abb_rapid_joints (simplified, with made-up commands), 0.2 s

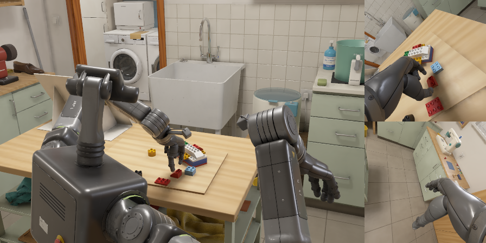R joints 145 89 -77 122 96 -111 43, 330 -407 232, 0 1 -100, 98 -20 0, 96, tips 15 -12 123, 21 106 124, 4 106 125, -13 107 122, -28 104 102. L joints 135 40 -114 128 74 -85 109, 458 162 54, 0 0 -100, -92 -39 0, 25, tips 15 -19 124, 15 -75 125, 7 -44 74, -10 -40 66, -21 -39 59. Torso joints 166. Base. Camera -296 -776 687, 60 71 -36, 76 -65 -3
T_ROB_R: MoveAbsJ [144.7,88.7,-77.0,122.2,95.5,-110.8,42.5], v10, fine, tool0;
T_ROB_R: g_MoveTo 96.0;
T_ROB_R: Set_thumb [15.0,-12.0,123.1];
T_ROB_R: Set_index [21.1,105.7,124.2];
T_ROB_R: Set_middle [4.0,106.3,125.3];
T_ROB_R: Set_ring [-12.5,106.7,121.6];
T_ROB_R: Set_little [-28.1,104.4,102.2];
T_ROB_L: MoveAbsJ [134.9,40.3,-114.1,128.4,74.0,-84.8,109.3], v10, fine, tool0;
T_ROB_L: g_MoveTo 25.0;
T_ROB_L: Set_thumb [15.2,-19.0,124.0];
T_ROB_L: Set_index [14.9,-74.5,125.2];
T_ROB_L: Set_middle [6.6,-43.6,73.8];
T_ROB_L: Set_ring [-10.2,-40.0,65.9];
T_ROB_L: Set_little [-21.2,-39.4,59.4];
Set_torso [166.4];
Set_base [0.0,0.0,0.0];

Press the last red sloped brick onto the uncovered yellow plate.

T_ROB_L: MoveAbsJ [134.6,40.2,-114.2,128.3,73.7,-84.7,109.6], v20, fine, tool0;
T_ROB_L: g_MoveTo 25.5;
T_ROB_L: Set_thumb [15.4,-19.1,124.0];
T_ROB_L: Set_middle [6.6,-43.6,73.2];
T_ROB_L: Set_ring [-10.3,-39.9,65.6];
T_ROB_L: Set_little [-21.6,-39.3,59.6];
Set_base [0.0,-0.1,0.0];
